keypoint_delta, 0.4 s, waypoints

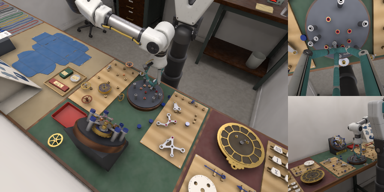R 101 629 561, 0 100 -1, -25 1 97, 0, tips 0 -3 199, 5 4 199, -4 4 199. Camera 1547, 6 79 61, 100 -8 0

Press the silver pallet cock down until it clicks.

R500516500499500502499499502t500508498i491494497m508493497
